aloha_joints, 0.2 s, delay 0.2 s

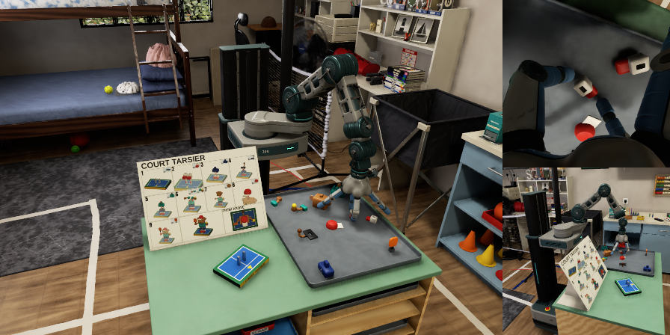R joints -60 48 44 111 0 25 40, 497 220 26, 0 0 -100, 89 -46 0, 52, tips 0 -36 158, 124 0 138, 0 36 157, -124 0 138. Torso joints 578. Base. Camera 1481 -499 839, -84 27 -47, 31 95 0
[-1.046, 0.834, 0.773, 1.932, -0.001, 0.439, 0.692, 0.33, 0.000, -0.036, 0.158, 0.124, 0.000, 0.138, 0.000, 0.036, 0.157, -0.124, 0.000, 0.138, 0.578, 0.000, 0.000, 0.000]

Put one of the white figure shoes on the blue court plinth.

[-1.044, 0.833, 0.784, 1.928, -0.002, 0.430, 0.691, 0.25, 0.000, -0.028, 0.158, 0.124, 0.000, 0.138, 0.000, 0.031, 0.157, -0.124, 0.000, 0.138, 0.578, 0.000, 0.000, 0.000]
